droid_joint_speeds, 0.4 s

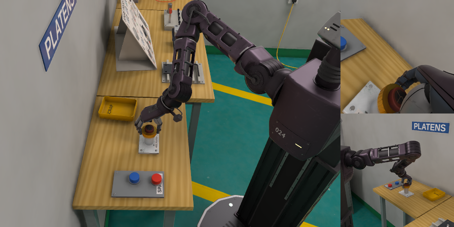R joints 10 105 -48 136 27 -57 108, 327 -394 922, 0 0 -100, 80 -60 0, 47, tips 14 10 105, 19 70 105, 5 70 105, -8 33 53, -17 33 47. Torso joints 691. Base. Camera 794 210 1758, -49 -52 -70, -77 64 6

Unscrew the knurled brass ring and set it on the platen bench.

[-0.04, 0.25, -0.22, -0.17, -0.39, 0.98, -0.40, 0.60, -0.011, -0.048, 0.031, 0.004, 0.029, 0.010, 0.003, 0.030, 0.015, 0.000, 0.000, -0.004, -0.002, 0.000, -0.002, 0.000, 0.000, 0.000, 0.000]
